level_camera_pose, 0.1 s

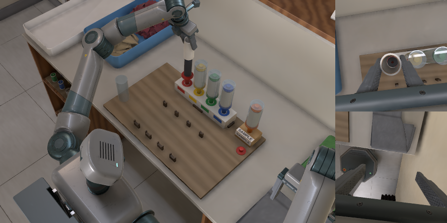R 341 984 403, 0 100 0, 68 0 -74, 128. L 92 1138 1232, 25 94 23, 68 -1 -73, 45. Base. Camera 1461, 0 80 60, 100 0 0
R585746351500600500568500426128 L523784558525594523568499427045 B500500500

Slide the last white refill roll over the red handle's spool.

L523787558525594523568499427043
